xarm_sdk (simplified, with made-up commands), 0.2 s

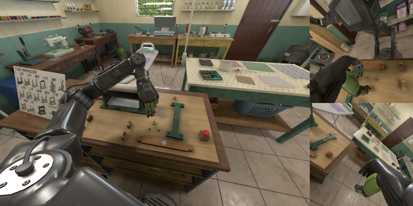R 352 -329 343, 0 0 -100, 97 26 0, 34, tips 15 22 125, 21 72 125, 4 71 125, -12 72 121, -27 74 109. L 397 226 166, 0 0 -100, 61 79 0, 58, tips 15 -11 124, 23 -83 126, 6 -83 125, -10 -40 66, -21 -39 59. Base. Head 26 42. Camera 97 36 527, 67 32 -67, 44 -90 0
right.set_servo_cartesian([351.6, -328.8, 342.9, -179.8, 0.0, 105.1])
right.set_gripper_position(302)
right.move_thumb(15.0, 22.2, 124.6)
right.move_index(21.3, 71.6, 125.3)
right.move_middle(4.0, 71.1, 124.9)
right.move_ring(-12.2, 72.0, 121.4)
right.move_little(-27.4, 74.2, 108.7)
left.set_servo_cartesian([397.0, 225.9, 165.9, -180.0, -0.2, 142.3])
left.set_gripper_position(510)
left.move_thumb(15.0, -10.6, 124.3)
left.move_index(23.4, -83.2, 125.5)
left.move_middle(6.1, -83.2, 125.4)
left.move_ring(-9.8, -40.1, 66.5)
left.move_little(-21.2, -39.1, 59.5)
base.move(0.0, 0.0, 0.0)
head.move(25.8, 42.0)

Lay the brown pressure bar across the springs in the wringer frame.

right.set_servo_cartesian([351.5, -328.8, 343.0, -179.9, 0.1, 105.1])
right.set_gripper_position(300)
right.move_thumb(15.1, 22.2, 124.6)
right.move_middle(4.1, 71.2, 124.9)
right.move_little(-27.5, 74.3, 108.7)
left.set_servo_cartesian([380.5, 187.9, 135.0, -179.3, 0.0, 130.8])
left.set_gripper_position(511)
left.move_thumb(14.9, -10.4, 124.3)
left.move_index(23.4, -83.0, 125.5)
left.move_middle(6.2, -83.3, 125.3)
left.move_ring(-9.8, -40.4, 66.7)
left.move_little(-20.8, -39.5, 60.0)
base.move(0.0, 0.2, 0.0)
